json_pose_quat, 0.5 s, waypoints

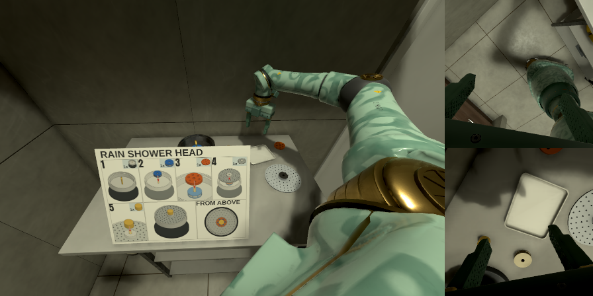R 470 -550 149, 0 1 -100, -98 -20 0, 76. L 344 386 351, 0 0 -100, 0 -100 0, 110. Base. Head -41 42. Camera 134 -55 547, 56 -49 -67, -66 -75 0
{"right": {"position": [0.470, -0.550, 0.149], "rotation": [0.002, -0.775, 0.632, 0.003], "gripper": 0.076}, "left": {"position": [0.344, 0.386, 0.351], "rotation": [0.002, 1.000, -0.001, 0.000], "gripper": 0.110}, "base": [0.000, 0.000, 0.000], "head": [-0.716, 0.733]}

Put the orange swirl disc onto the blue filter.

{"right": {"position": [0.412, -0.672, 0.090]}}
